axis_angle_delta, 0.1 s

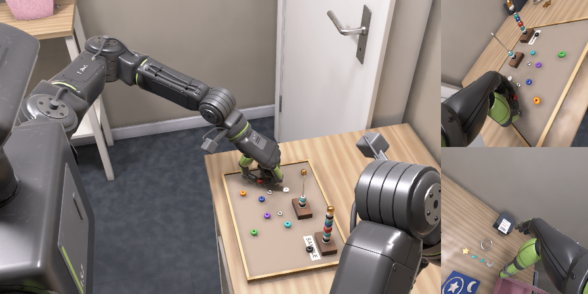R 573 -193 304, 0 0 -100, 100 0 0, 96, tips 15 -12 123, 21 106 124, 4 106 125, -13 107 122, -28 104 102. L 452 282 12, 0 -1 -100, -86 51 0, 5, tips 18 -31 106, 18 -59 107, 6 -43 73, -10 -40 65, -22 -39 58. Base. Camera 271 -485 853, 9 73 -67, 98 -17 -5

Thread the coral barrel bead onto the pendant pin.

right position: 0.0 0.0 0.0
left position: 1.1 -1.4 3.7; rotation: -0.04 0.00 -1.00 1.8; gripper: 0.0; thumb: 0.1 -0.3 -0.1; index: 0.0 0.2 -0.1; middle: 0.1 0.0 -0.3; ring: 0.0 0.0 -0.3; little: 0.1 -0.1 -0.3
base: 0.0 0.0 0.0
